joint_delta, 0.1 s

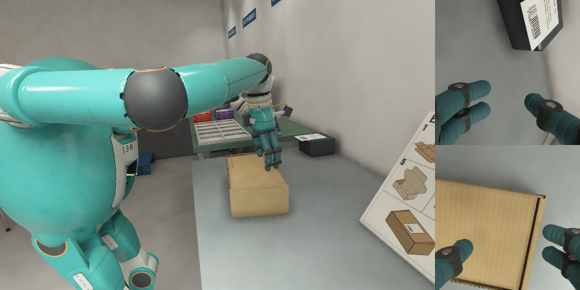R joints 87 46 -62 86 -95 88 -44, 539 -107 958, 9 11 -99, 20 -98 -9, 65, tips 0 -42 146, 12 41 146, -12 41 147. L joints 50 59 -35 94 -128 50 18, 648 280 922, 71 -22 -67, 61 -28 74, 31, tips 0 25 146, 12 -24 147, -12 -24 146. Torso joints 473. Base. Camera 425 -733 1197, -2 96 -29, 100 -1 -9

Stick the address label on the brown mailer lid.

R515496487476513548566501t500500500i500500500m500500500 L539431502349492454495501t500500500i500499500m500500500 B500500500
